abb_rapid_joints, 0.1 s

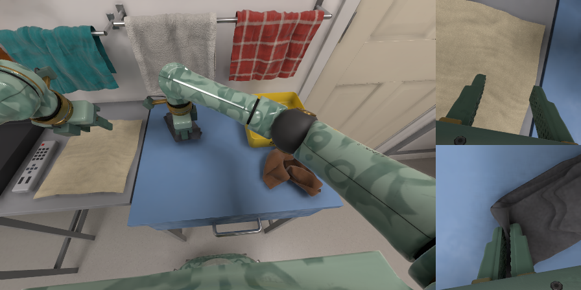R joints 77 -6 -69 63 96 -116 3, 535 76 839, 2 7 -100, 99 14 3, 7. L joints 69 66 -57 123 92 -101 84, 511 307 926, 43 0 -90, 1 -100 0, 52. Torso joints 259. Base. Head -5 55. Camera 172 -6 1282, 57 -5 -82, -9 -100 0
T_ROB_R: MoveAbsJ [76.9,-6.3,-68.8,62.9,96.5,-115.7,2.6], vmax, fine, tool0;
T_ROB_R: g_MoveTo 7.0;
T_ROB_L: MoveAbsJ [69.2,65.6,-57.0,122.6,92.4,-101.1,83.9], vmax, fine, tool0;
T_ROB_L: g_MoveTo 52.4;
Set_torso [258.6];
Set_base [0.0,0.0,0.0];
Set_head [-5.0,55.1];

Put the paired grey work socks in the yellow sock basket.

T_ROB_R: MoveAbsJ [78.5,-6.1,-68.3,64.2,97.2,-116.7,2.9], vmax, fine, tool0;
T_ROB_R: g_MoveTo 7.7;
T_ROB_L: MoveAbsJ [69.1,65.6,-57.0,122.6,92.3,-101.1,83.9], vmax, fine, tool0;
Set_base [-0.1,-0.1,0.0];
